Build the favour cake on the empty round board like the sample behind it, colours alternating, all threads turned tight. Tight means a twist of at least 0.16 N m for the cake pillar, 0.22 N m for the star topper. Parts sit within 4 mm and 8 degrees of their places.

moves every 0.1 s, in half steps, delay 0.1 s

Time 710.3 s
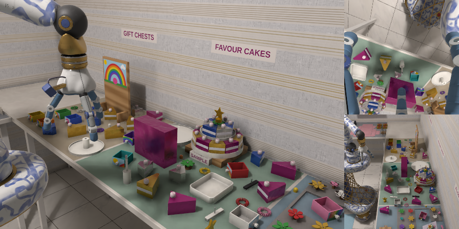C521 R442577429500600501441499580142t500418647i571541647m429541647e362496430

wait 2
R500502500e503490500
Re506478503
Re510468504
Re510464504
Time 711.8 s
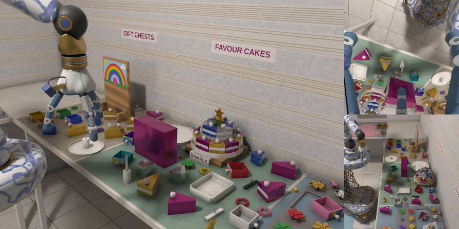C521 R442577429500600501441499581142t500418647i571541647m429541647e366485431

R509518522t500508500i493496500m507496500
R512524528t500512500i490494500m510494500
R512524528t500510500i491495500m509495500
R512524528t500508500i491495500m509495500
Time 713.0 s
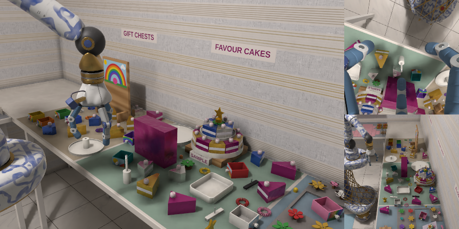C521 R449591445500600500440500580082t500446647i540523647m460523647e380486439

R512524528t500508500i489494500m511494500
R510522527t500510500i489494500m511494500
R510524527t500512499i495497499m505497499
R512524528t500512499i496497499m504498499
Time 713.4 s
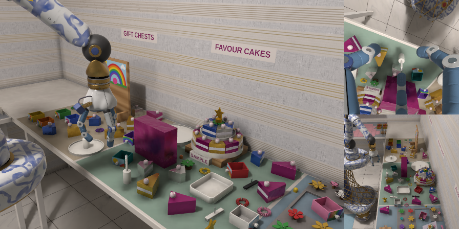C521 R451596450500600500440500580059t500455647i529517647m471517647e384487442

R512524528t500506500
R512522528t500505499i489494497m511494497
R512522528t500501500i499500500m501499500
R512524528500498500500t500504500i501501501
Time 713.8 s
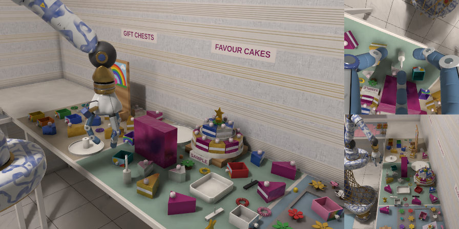C521 R453601457500600500440500580040t500467646i522512645m478513645e391489447

R512524528t500504501
R512524528t500506499i493496498m507496498
R512524528t500514495i481489491m519489492
R510522527t500500501i502501500m498501501
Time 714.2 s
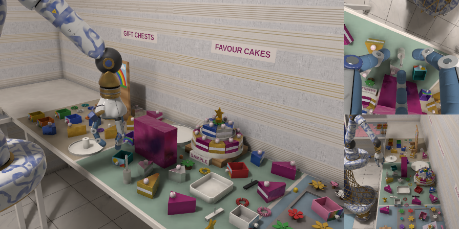C521 R456607463500600500439500580034t500473646i521512645m479512645e396491451

R511522529t500496502
R512524528
R512524528
R510524527i502501501
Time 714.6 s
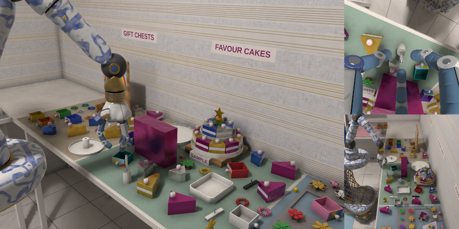C521 R458612469499600500439500580040t500472647i524514646m476514647e401494455

R512524528
R512524528
R510524527
R509528522
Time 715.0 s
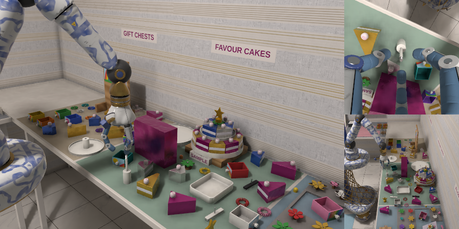C521 R461616474500600500439500579042t500471647i525515647m475514647e405496459

R507530518
R507532515
R505528513
R502518507
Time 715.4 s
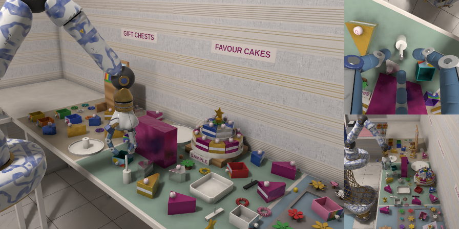C521 R462623478499600500439500580042t500471647i525515647m475514647e409500462

R500506503
hold
hold
R500522497
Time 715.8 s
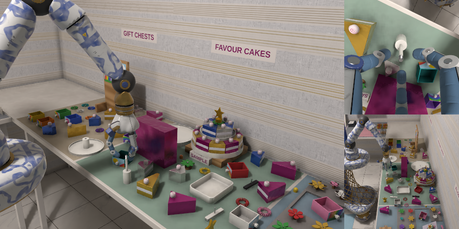C521 R463625479500600500439500580042t500471647i525515647m475514647e411501463

R500546497t500501500i499500500m501500500
R501560499500498500500t500505498i495497498m505497498
R501560499t500502500i498499500m501499500
R499552499
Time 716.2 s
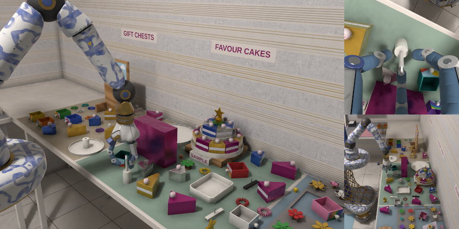C521 R463636479500600500439500579035t500474646i522513646m478513646e417507466

R500544500t500501501i500500501m501500501
R500528500t500505500i496498500m504498500
R500514500t500505500i496497500
R500504500t500504500i496497500m504498500
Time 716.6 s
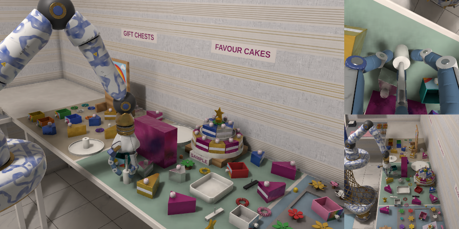C521 R463643478500600500439500579032t500477647i521512647m479512647e421511467

Rt500504499i496497499m504498499
Rt500508497i490494496m510494496
Rt500509496i488493494m511493494
Rt500507497i491495496m508495496
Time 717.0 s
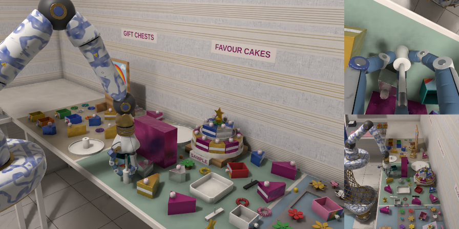C521 R463643478500600500439500579023t500480646i518510646m483509646e421511467

Rt500508497i490494495m509495496
hold
hold
R500476500
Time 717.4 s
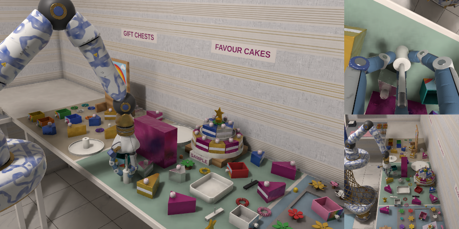C521 R463643478500600500439500579023t500481646i518510646m483509646e421511467

R500448500500498500500e472468495
R503418503500486500500e457454487
R510404504500470500500e454454476
R517406508500450500500t500509496i489493494m510495495
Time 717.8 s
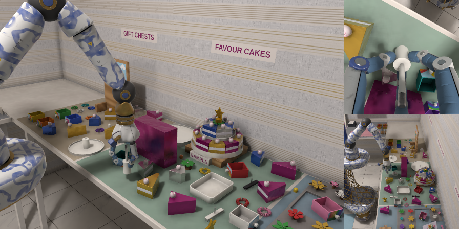C521 R464628479500600500431500572023t500481646i518510646m483509646e413503464

R521416512500436500500t500510495i488492493m512494494
R523422514500430500500t500511495i486491493m513493493
R524424515500428500500t500511495i485491492m514492493
R521430512500434500500
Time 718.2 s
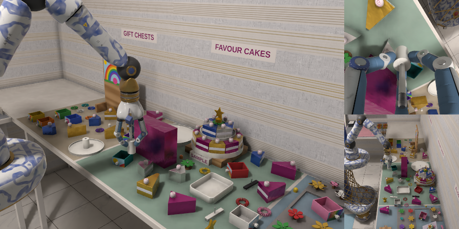C521 R468611482500600500405500531023t500481646i517510646m484509645e409498457

R521436512500442500500t500511495
R519448510500458500500
R514460508500476500500
R509480505500490500500
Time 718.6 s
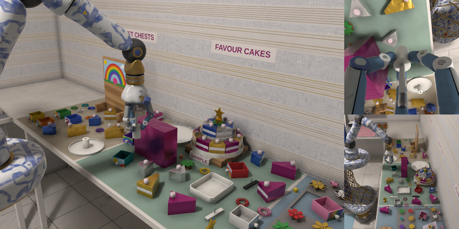C521 R472600484500600500400500501022t500481646i517510646m484509645e407496455

hold
R500500500
hold
hold
B504502501
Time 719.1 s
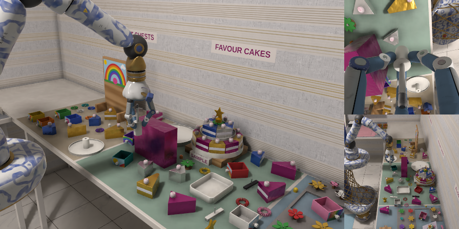C521 R472599484500600500400500499022t500481646i517510646m484509645e407496454

B510504504
B517508507
B524511509
Rt500507497i490493495m509496496 B530514511
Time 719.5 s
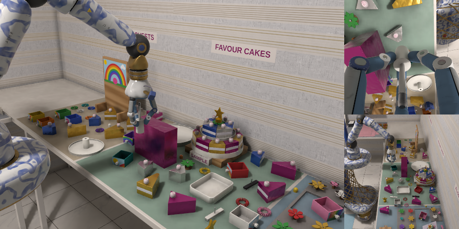C521 R474599490500600501400500497022t500481646i517510646m484509645e409496458

B534515513
B538517514
Rm509495496 B542519516
B544520516
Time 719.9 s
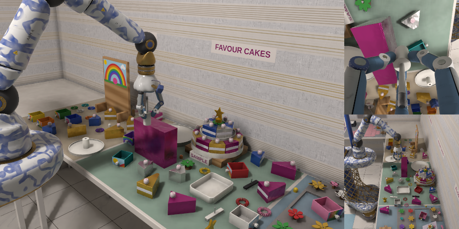C521 R480599509500600501400500494023t500481646i518510646m484510645e415496474

B544520517
B543520516
B541519516
B538517514
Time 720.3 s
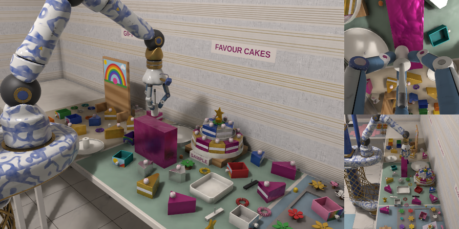C521 R485599533500600500401500489023t500481646i518510646m484509646e423496494

B534515513
B529513511
B522511508
B515507506
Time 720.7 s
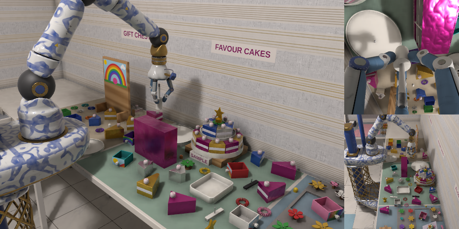C521 R489599552500600500401500485023t500481646i518510646m484509646e428496513

B509504503
hold
hold
hold
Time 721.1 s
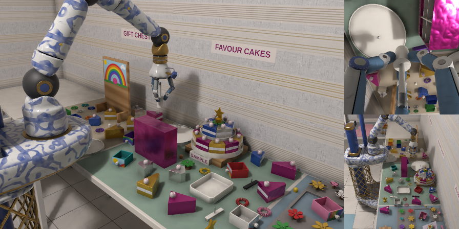C521 R489599554500600500401500484023t500481646i518510646m484509646e429496516

hold
hold
R509516511
R519538526
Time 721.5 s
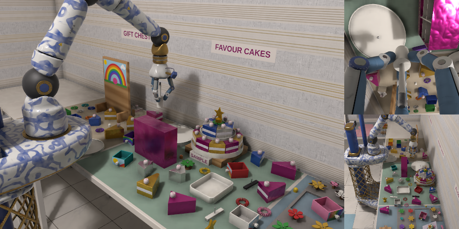C521 R489599555500600501401500484023t500481646i518510646m484509646e429496516

R533562543
R541576553t500509496
R545586560t500510496i488493494m511493495
R545590563t500511495i486492492m513492493
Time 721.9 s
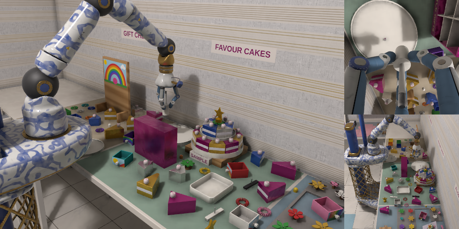C521 R497615565499600500401499484023t500481646i518510646m484509646e441508526

R541590556t500512495i485491492
R532584542
R519570524m514493493
R506548508
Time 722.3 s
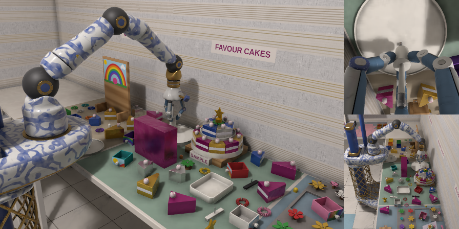C521 R504631574499600500401499484022t500481646i517510646m484509646e449521533

R501524501
Rt500509496i488492494m511494494
Rt500507497i491494496m509495496
hold
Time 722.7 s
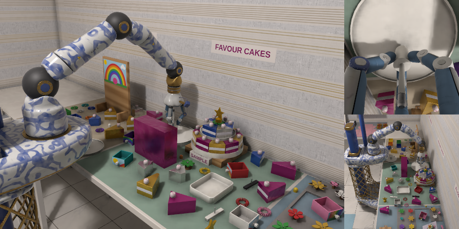C521 R504636574500600500401500484023t500481646i518510646m484509646e452525534

Ri490494495
hold
R499500499
R498500496497500500500
R497502494
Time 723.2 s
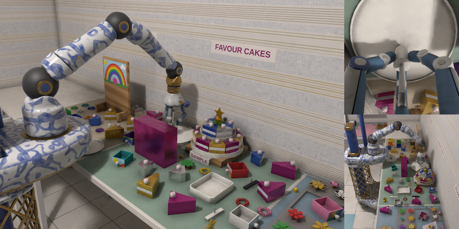C521 R504636574500600500401500484023t500481646i518510646m484509646e451525534

R497502497499500499500
R500502500
R500502500
R500504500
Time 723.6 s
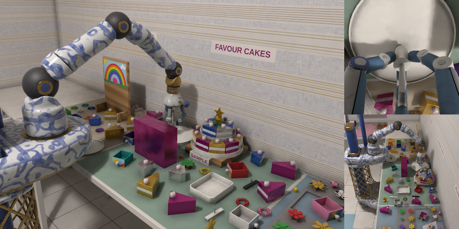C521 R504637574501600499401501484023t500481646i518510646m484509646e451525535

R500504500
R500504500
R500506500
R499506499
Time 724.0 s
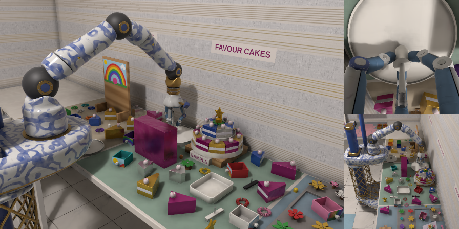C521 R504638574501600499401501484023t500481646i518510646m484509646e452526535

R500506500
R500504500
R500502500
Rt501509496i488492494m510494495
Rt501508497i490493495m509495496
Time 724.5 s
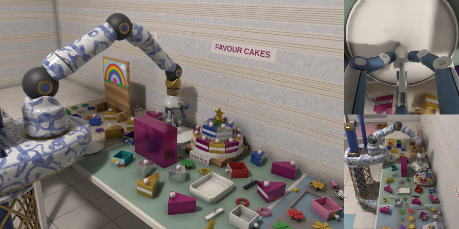C521 R504639574501600499401501484023t500481646i518510646m484509646e452526535

Rt501509496i488493494m510494495
R500500500500514500500t501511495i486491492m513492493
R500500500500538500500i485491492e490502516
R500500500500566500500t501510496i488493494m511493494
R500500500500592500500t501508497i490494495m508495496
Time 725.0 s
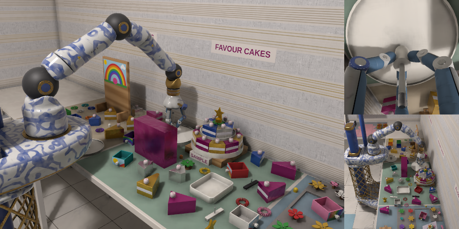C521 R504638574501600499401501510023t500481646i518509646m484509645e450526537

R500500500500608500500i489494495m509494496
R500500500500614500500t501510496i487493494m511493495
R499500499500614500500t501511495i486492493m512493494
R499502499500614500500t501512494i485492492m513492493e481510529
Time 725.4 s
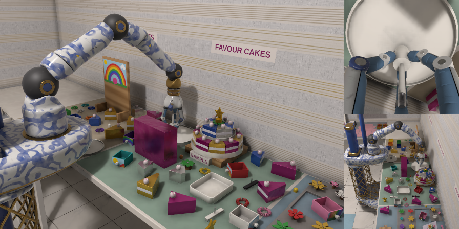C521 R504638574500600499430501571023t500481646i518509646m484509646e448527541

R499502499500614500500t501512494
R499500499500616500500t501512495
R499500499500614500500
R499502499500614500500
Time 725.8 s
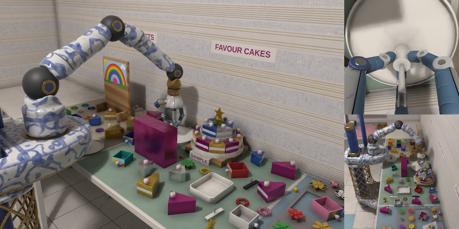C521 R504638573499600499505501600022t500481646i517510646m484509646e444529546

R497502500500612500500e482514527
R499502499500614500500
R500502500500614500500
R500502500500614500500
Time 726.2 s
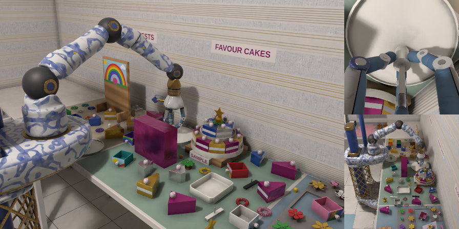C521 R504638573499600500583501556022t500481646i517510646m484509646e439532552

R499502501500614500500e481518523
R500502500500612500500
R500502500500612500500
R500502500500614500500
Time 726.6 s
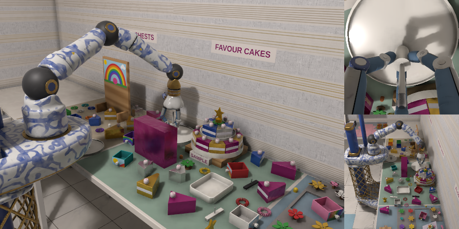C521 R504638573499600501599501488022t500481646i517510646m484509646e437534556

R500502500500614500500e481520523
R500502500499612499500
R500502500499614499500
R501502499499614499500
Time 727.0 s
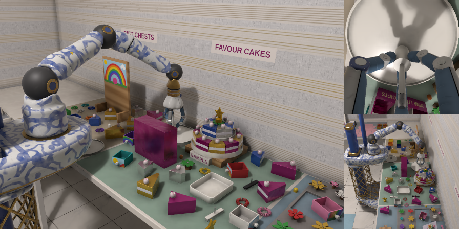C521 R504638574500600501559501419022t500481646i517510646m484509646e433538560

R501502499500614500500
R501502499499612499500e486524517
R501502499499602499500
R501502499499584499500
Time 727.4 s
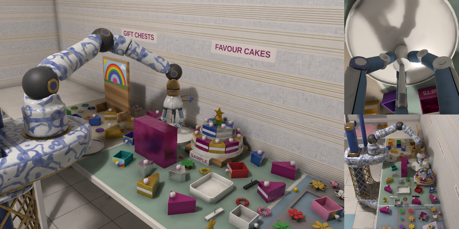C521 R504638574501600500481500402022t500481646i517510646m484509646e430542563

R500502497500554500500
R500502497500526500500
hold
hold
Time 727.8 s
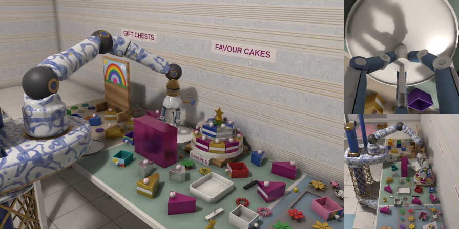C521 R504638574501600500450501413022t500481646i517509646m484509646e429544565

Rt501509496i489494495m510494495
R501500496500496500500t500503499i496498499m504498499
R501500499499474501500t500499500i501500500m499500500
R501500499499446501500t500499500i501501500m499501500e504498496
R501500499500416500500t500499500i502501500m499502500
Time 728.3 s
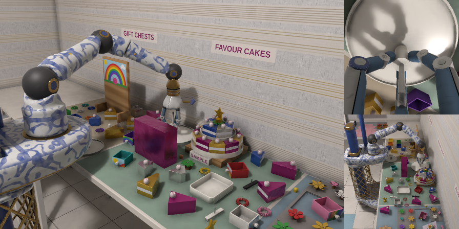C521 R504638574501600500461500408025t500479647i518510646m482509646e430543564

R500500500500396500500t500498500i502501500m499502500
R500498500500386500500t500495500i504502500m496503500
R500498500499382501500t500495500e512482487
R500498500499382501500
